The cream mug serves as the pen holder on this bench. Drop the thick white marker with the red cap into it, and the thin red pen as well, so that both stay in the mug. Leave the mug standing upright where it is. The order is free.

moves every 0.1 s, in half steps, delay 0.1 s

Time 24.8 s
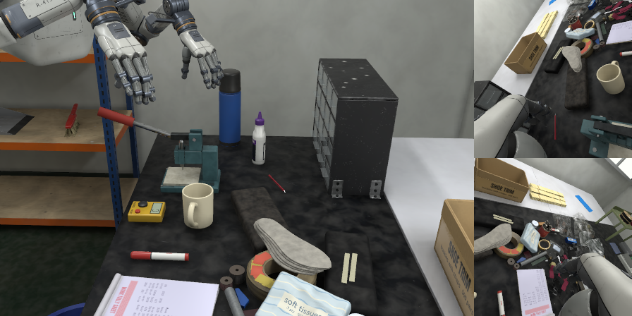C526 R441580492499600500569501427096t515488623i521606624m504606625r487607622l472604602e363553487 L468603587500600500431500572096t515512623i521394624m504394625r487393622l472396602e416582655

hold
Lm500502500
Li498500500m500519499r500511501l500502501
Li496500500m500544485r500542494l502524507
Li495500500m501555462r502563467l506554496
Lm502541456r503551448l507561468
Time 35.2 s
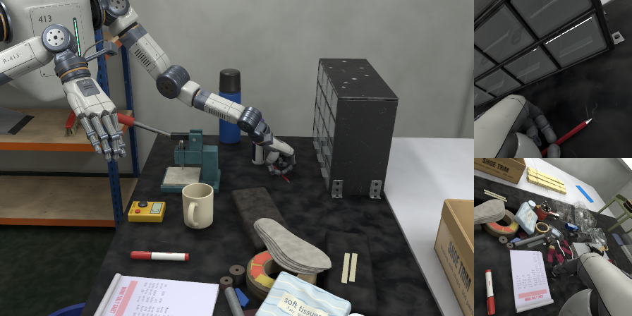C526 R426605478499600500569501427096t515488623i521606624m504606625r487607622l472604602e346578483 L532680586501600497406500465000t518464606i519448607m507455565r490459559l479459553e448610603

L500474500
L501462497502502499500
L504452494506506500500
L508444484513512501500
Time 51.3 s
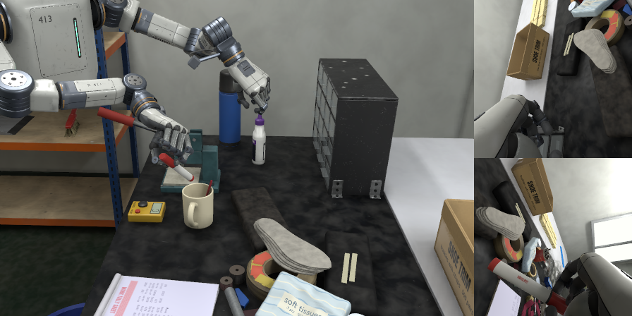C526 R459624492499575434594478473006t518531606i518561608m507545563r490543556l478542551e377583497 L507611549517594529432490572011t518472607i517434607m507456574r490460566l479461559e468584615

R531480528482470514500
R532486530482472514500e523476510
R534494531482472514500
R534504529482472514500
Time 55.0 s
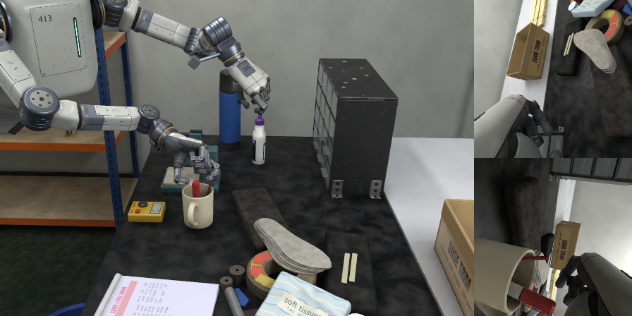C526 R471645510520554418597500523024t516519607i516574607m506543571r490541561l478540555e381599514 L507611549517594529432490572011t518472607i517434607m507456574r490460566l479461559e467584615

R458436491506506500500m500500502r500500502l501499504
R447434476512514497500r500500502
R440442464516516496500r500500502e459486452
R437448457517516495500r500500502e454486452
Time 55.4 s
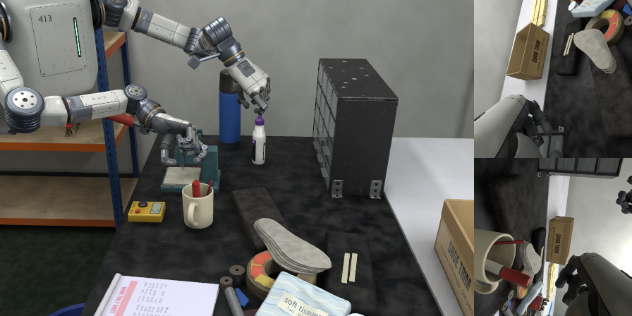C526 R463631508517558420598498519023t517520607i517574607m506543574r490541564l479539559e375597505 L507611549517594529432490572011t518472607i517434607m507456574r490460566l479461559e467584615

R435454451517518495500r500500502e450486456
R436460448516518496500
R445468455514516497500
R454476462512512497500
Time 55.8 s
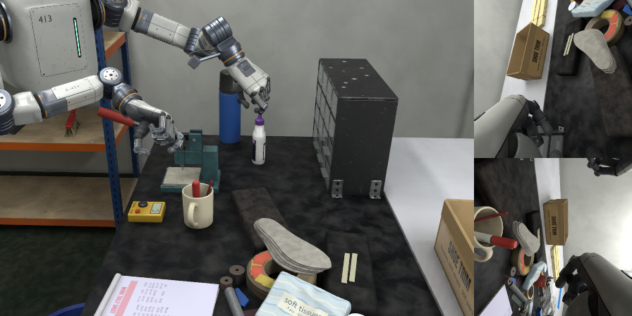C526 R449621499510567426599492506023t517520607i517574607m506544574r490540566l479539559e363594495 L507611549517594529432490572011t518472607i517434607m507456574r490460566l479461559e468584615

R466482471510508498500
R476488479506506500500
R487494490
R497500497500502500500
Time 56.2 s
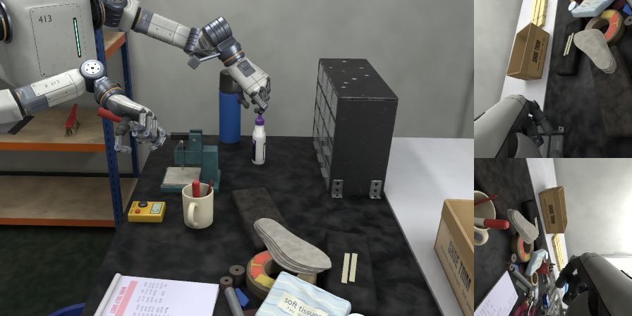C526 R441617493506572431600490499023t517520607i517574607m506544574r490541566l479539559e356592491 L507611549517594529432490572011t518472607i517434607m507456574r490460566l479461559e468584615

hold
hold
hold
hold
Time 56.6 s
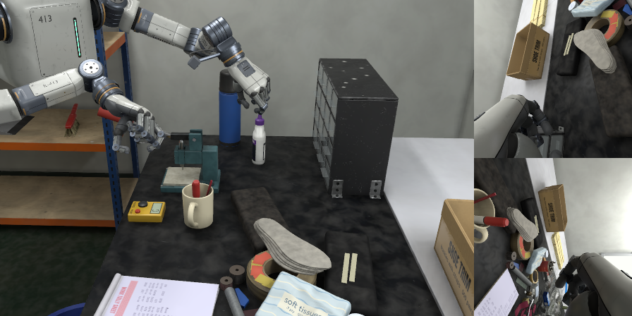C526 R440617492506572431600490498023t517520607i517574607m506544574r490541566l479539559e355592491 L507611549517594529432490572011t518472607i517434607m507456574r490460566l479461559e468584615

hold
hold
hold
hold
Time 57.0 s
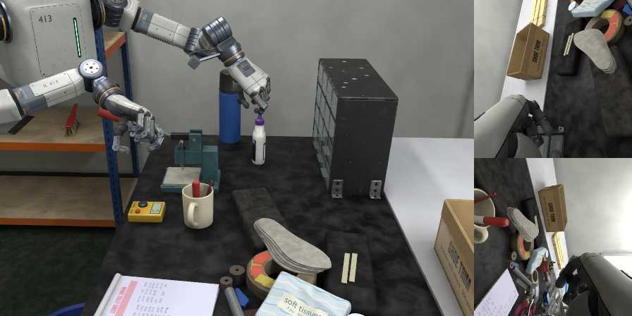C526 R440617492506572431600490498023t517520607i517574607m506544574r490541566l479539559e355592491 L507611549517594529432490572011t518472607i517434607m507456574r490460566l479461559e468584615

hold
hold
hold
hold
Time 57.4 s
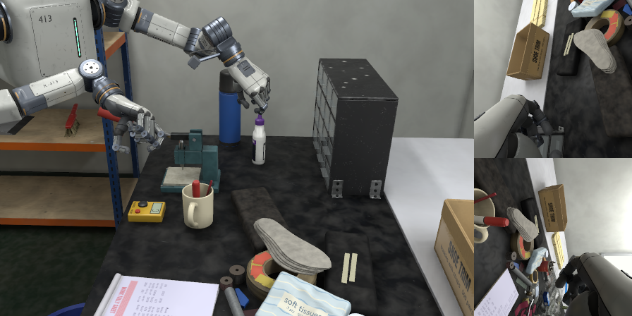C526 R440617492506572431600490498023t517520607i517574607m506544574r490541566l479539559e355592491 L507611549517594529432490572011t518472607i517434607m507456574r490460566l479461559e468584615

done
